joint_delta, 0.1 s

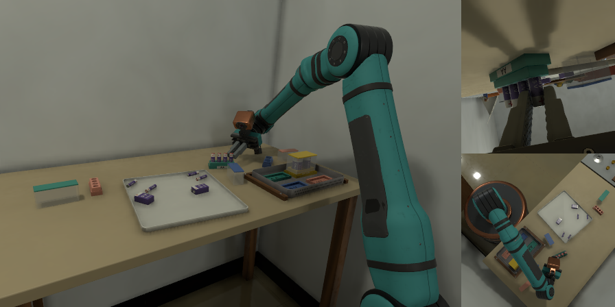R joints 3 23 100 48 102 -136, 709 132 49, -50 76 -43, -84 -55 0, 15. Camera -243 541 367, 88 -37 -29, -37 -93 6

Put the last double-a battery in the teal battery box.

R500500500500500501513
